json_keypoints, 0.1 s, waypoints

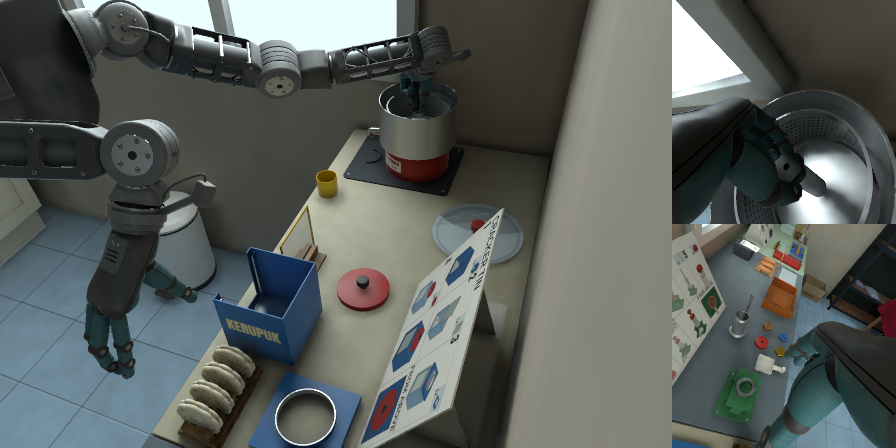R 628 29 395, 5 11 -99, 35 -93 -9, 96, tips 15 -12 123, 21 106 124, 4 106 125, -13 107 122. L 209 878 200, 0 1 -100, 95 -30 0, 31, tips 15 -22 125, 24 -69 126, 6 -68 125, -10 -40 66. Camera 1111 -12 920, -62 41 -67, 60 79 -7
{"right": {"points": [622.2, 15.8, 513.7, 608.3, 83.1, 399.5, 648.6, -25.2, 389.6], "thumb": [14.9, -12.0, 123.1], "index": [21.1, 105.6, 124.2], "middle": [3.9, 106.3, 125.3], "ring": [-12.6, 106.7, 121.6]}, "left": {"points": [208.0, 877.7, 320.2, 232.8, 870.8, 200.3, 184.2, 885.9, 200.1], "thumb": [15.4, -22.5, 124.6], "index": [23.8, -69.1, 125.6], "middle": [6.1, -67.7, 125.5], "ring": [-10.3, -40.0, 65.9]}}

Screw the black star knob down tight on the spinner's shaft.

{"right": {"points": [622.6, 15.6, 513.9, 608.6, 82.9, 399.7, 649.1, -25.3, 389.9]}, "left": {"points": [208.5, 877.8, 319.6, 224.5, 870.2, 199.7, 193.7, 886.4, 199.6], "thumb": [15.2, -31.4, 122.6], "index": [22.8, -64.4, 124.6], "middle": [6.3, -65.0, 123.6], "ring": [-10.3, -40.0, 62.8]}}
